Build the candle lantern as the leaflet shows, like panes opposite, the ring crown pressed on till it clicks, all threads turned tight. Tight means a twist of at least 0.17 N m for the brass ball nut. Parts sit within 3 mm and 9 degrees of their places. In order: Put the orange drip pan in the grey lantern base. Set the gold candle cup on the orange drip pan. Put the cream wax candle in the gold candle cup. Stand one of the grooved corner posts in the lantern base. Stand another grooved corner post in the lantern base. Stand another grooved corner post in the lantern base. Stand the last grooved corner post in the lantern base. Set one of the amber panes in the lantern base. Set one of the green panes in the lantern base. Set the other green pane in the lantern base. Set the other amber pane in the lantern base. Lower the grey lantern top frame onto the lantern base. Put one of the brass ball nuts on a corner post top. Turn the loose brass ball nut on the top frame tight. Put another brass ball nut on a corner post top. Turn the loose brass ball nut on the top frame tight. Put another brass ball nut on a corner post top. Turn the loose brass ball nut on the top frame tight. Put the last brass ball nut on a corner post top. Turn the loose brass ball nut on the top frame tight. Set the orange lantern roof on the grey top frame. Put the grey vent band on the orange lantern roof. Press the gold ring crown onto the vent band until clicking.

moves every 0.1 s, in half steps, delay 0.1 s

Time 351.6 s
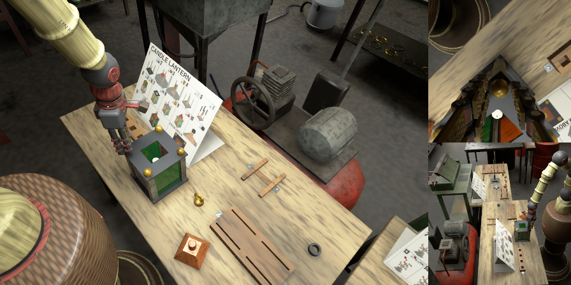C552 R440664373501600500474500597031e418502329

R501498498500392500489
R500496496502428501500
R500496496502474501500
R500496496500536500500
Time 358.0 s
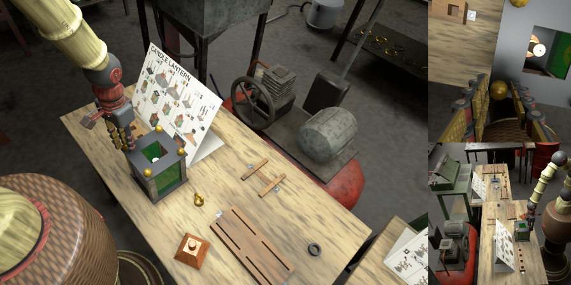C552 R441665373499600499593500462031e418503330

R499498497500384500500
R499498497502384501500
R499498497502384501500
R502496496500384500500
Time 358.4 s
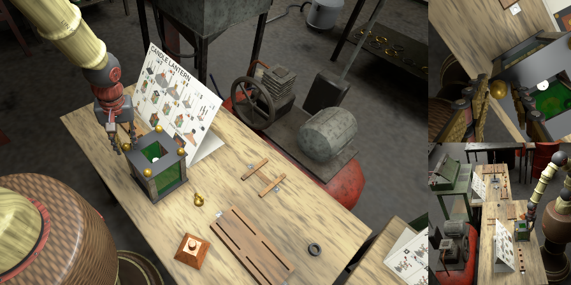C552 R440665373500600499591500541031e418503330

R502496496500384500500
R501496498500382500500
R499498497502384501500
R499498497502384501500
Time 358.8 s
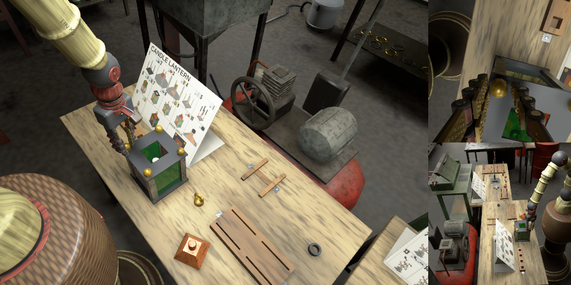C552 R441665373501600499532500595031e418503330

R500498496500384500500
R501496498500382500500
R501496498500382500500
R501498498502390501489
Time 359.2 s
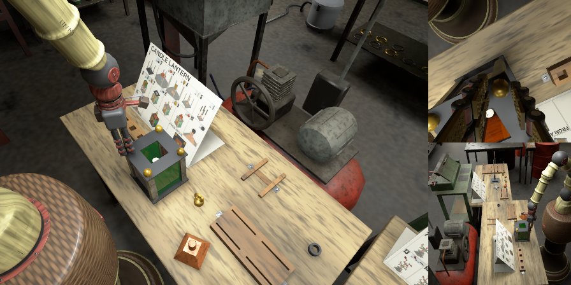C552 R441665373501600500453501588031e418502330

R500498496502426501500
R500498496500474500500
R499496497500538500500
R499496497500586500500
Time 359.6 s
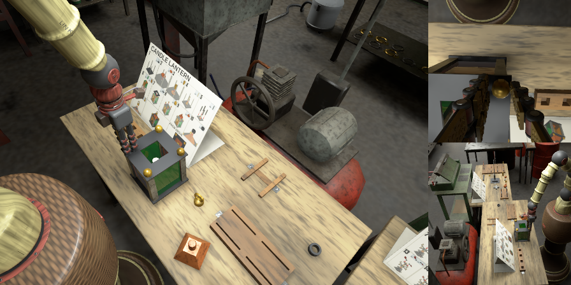C552 R440665373501600500434500575025e418502330

R502496496500612500500
R502496496500618500495
R502496496500620500500
R502496496498620499500
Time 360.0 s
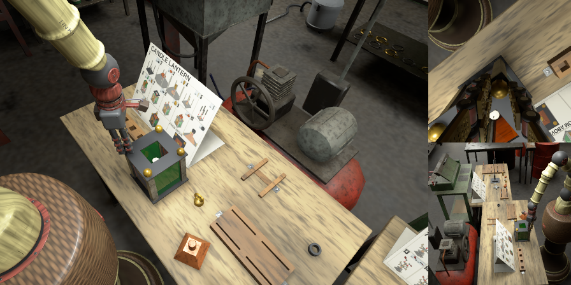C552 R440665373501600500507500600023e418502330

R502496496498618499500
R502496496498618499500
R502496496500618500500
R502496496500620500500
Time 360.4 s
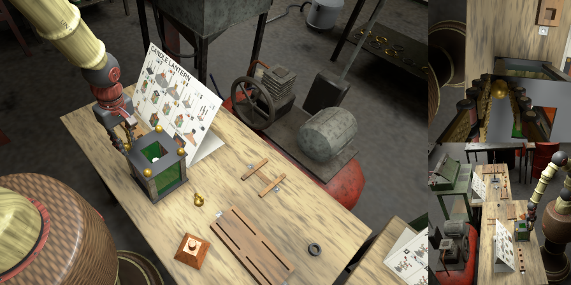C552 R440665373500600499578501562023e418503330

R501496498501620498500
R503496499498618499500
R503496499498618499500
R503496499501618498500
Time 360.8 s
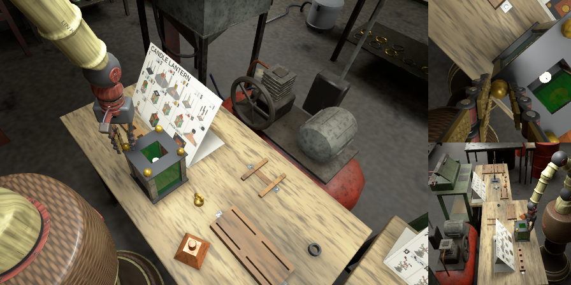C552 R440665373499600498599501484023e419503331

R503496499501618498500
R503496499501618498500
R503496499499618497500
R504496497499618497500
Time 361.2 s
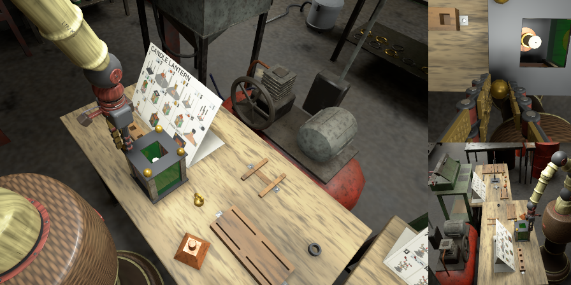C552 R440665373498600499555500417023e419503330

R504496497499618497500
R504496497501618498500
R504496497501618498500
R504496497500618500500
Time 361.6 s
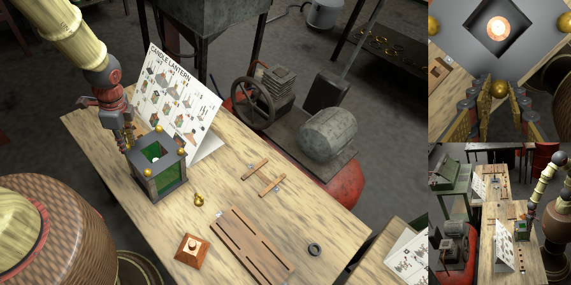C552 R440665373499600501477500403023e419503330

R504496497498618499500
R504496497498618499500
R504496497499618497500
R504496497499618497500
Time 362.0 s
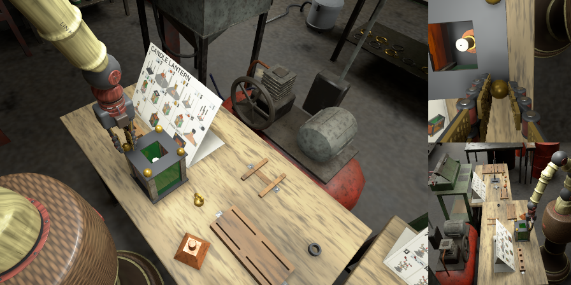C552 R440665373499600501413500451023e419502330

R504496497498616499500
R504496497500610500500
R504496497501572498500
R504496497501530498500
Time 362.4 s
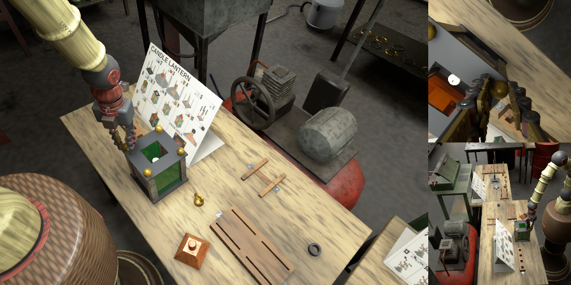C552 R440665373500600501402500520023e419502330

hold
R504496497500500500500
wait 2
R501498498
hold
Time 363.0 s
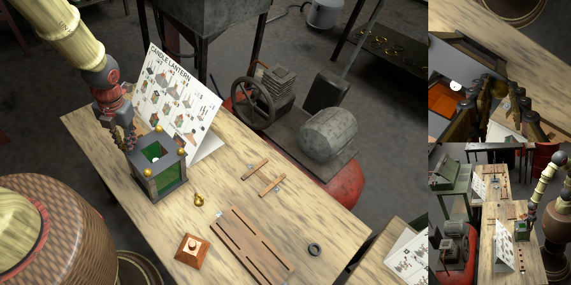C552 R440665373500600501403500523023e419502330

hold
hold
R499498497500500500500
hold
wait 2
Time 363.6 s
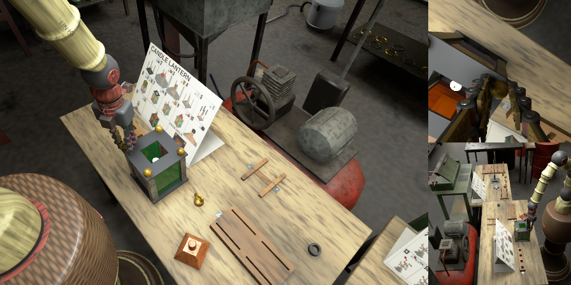C552 R440665373500600501403500523023e418502330

hold
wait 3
R502496496500496500510
R504496497500486500508
R504496497502450501500
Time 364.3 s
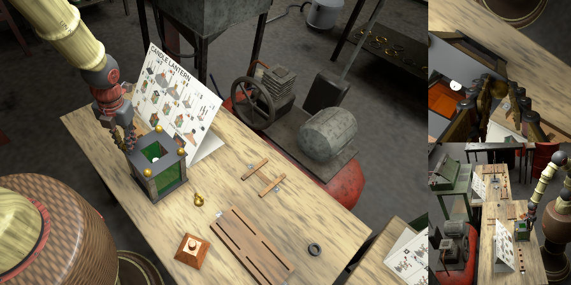C552 R440665373500600500402500519023e418502330

R504496497502410501500
R504496497502388501500
R502498496500382500500
R499498497500384500500
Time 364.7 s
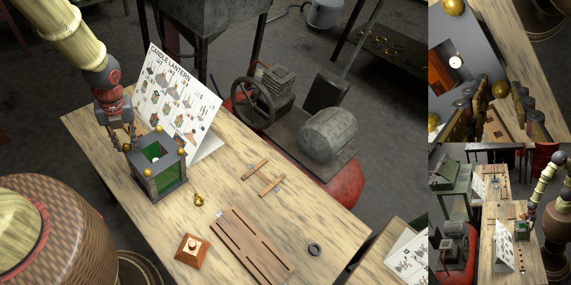C552 R441665373500600501413500451031e419502330

R499498497502384501500
R501496498502384501500
R502496496502382501500
R500496496500382500500
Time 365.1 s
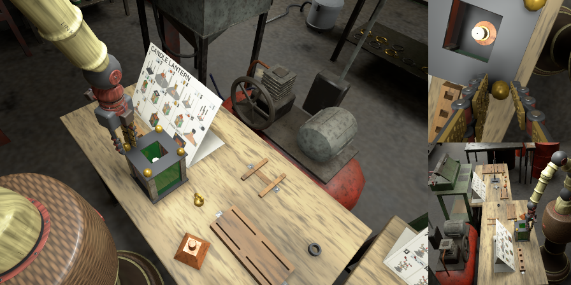C552 R441665373499600501476500403031e419502330

R500498496500384500500
R499498497500384500500
R501498498500384500500
R501498498500382500500
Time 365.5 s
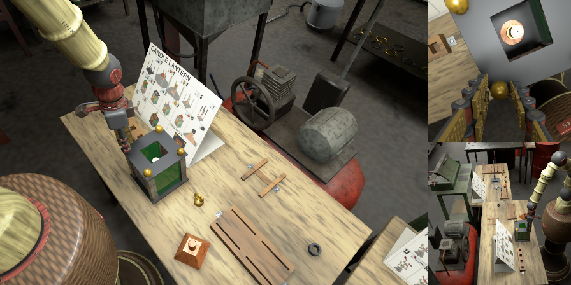C552 R440665373499600499554500416031e419503330

R500498496500382500500
R500496496501384503500
R500496496501384503500
R501496498502384501500
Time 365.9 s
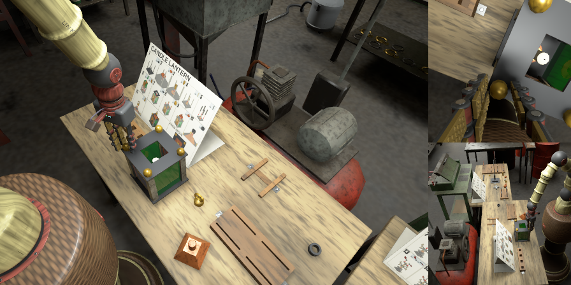C552 R440665373499600499598501482031e419503330

R501498498501384498500
R501498498500384500500
R499498497500384500500
R499496497502384501500
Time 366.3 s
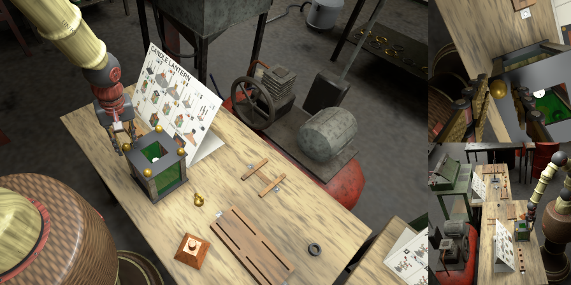C552 R441665373500600499581500559031e418503331

R500496496502382501500
R502496496500382500500
R502498496500384500500
R501498498500384500500
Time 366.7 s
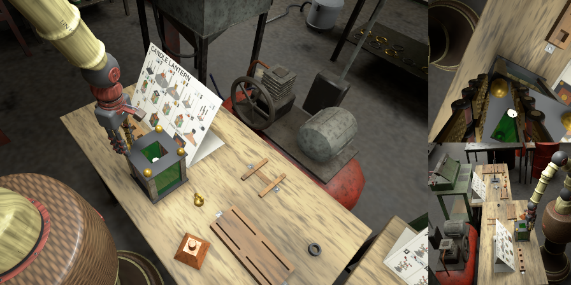C552 R441665373501600499512501599031e418503330

R499498497502384501500
R499496497502384501500
R499496497502390501483
R501496498500426500500
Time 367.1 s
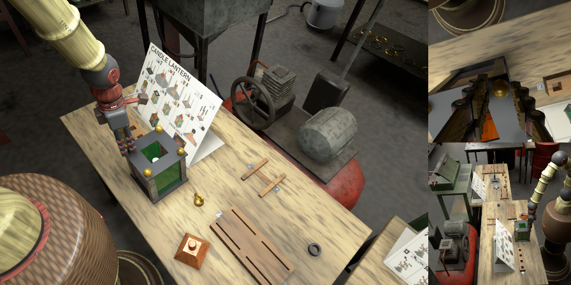C552 R440665373501600501437500578031e418502330

R501498498500472500500
R501498498500534500500
R500498496500582500500
R501498494500608500500
